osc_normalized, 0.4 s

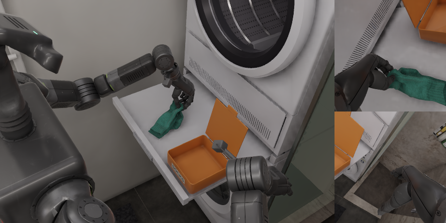R 431 -297 199, 0 0 -100, 100 0 0, 96, tips 15 -12 123, 21 106 124, 4 106 125, -13 107 122, -28 104 102. L 550 197 61, -16 11 -98, -81 55 20, 0, tips 18 -44 122, 24 -59 126, 4 -56 125, -13 -52 122, -28 -53 110. Base. Camera -19 -526 932, 41 58 -70, 82 -57 1

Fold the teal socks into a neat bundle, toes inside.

[0.002, -0.003, -0.001, 0.000, 0.000, 0.000, -1.00, 0.000, 0.000, 0.000, 0.000, 0.000, 0.000, 0.000, 0.000, 0.000, 0.000, 0.000, 0.000, 0.000, 0.000, 0.000, 0.173, -0.050, -0.160, 0.009, 0.025, -0.016, 1.00, 0.002, -0.007, -0.002, 0.000, 0.000, 0.000, -0.003, 0.006, 0.002, 0.000, 0.008, 0.000, 0.000, 0.006, 0.000, 0.000, 0.000, 0.000]
